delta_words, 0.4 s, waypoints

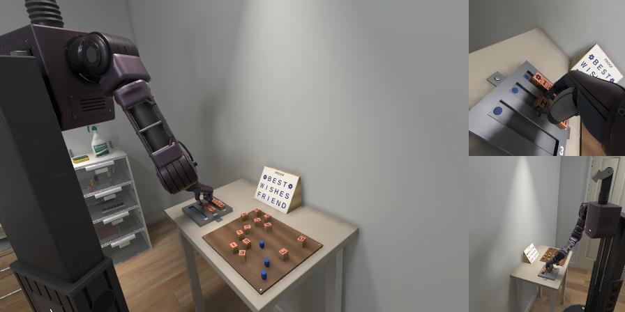R -171 464 850, 0 100 1, 81 -1 59, 9, tips 13 24 104, 13 54 105, 5 38 53, -8 36 47, -18 35 43. Base. Camera 491, -4 30 95, 99 11 0

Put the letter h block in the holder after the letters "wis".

R right 2 down 2 near 2 close 9t500503499i500497499m500500500r500499501l500500500 B500500500
